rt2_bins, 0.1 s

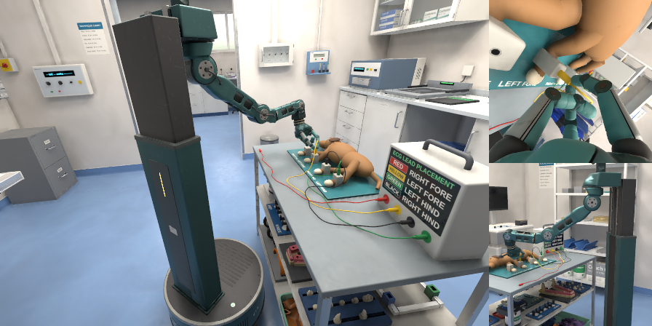R 518 -310 92, -37 -74 -56, -25 -50 83, 17, tips 0 30 107, 9 5 152, -9 5 153. Base. Camera -553 -673 518, 72 55 -42, 59 -81 -5

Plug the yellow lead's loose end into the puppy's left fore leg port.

0 128 128 128 128 128 128 251 128 128 128 128 128 128 128 128 128 128 128 128
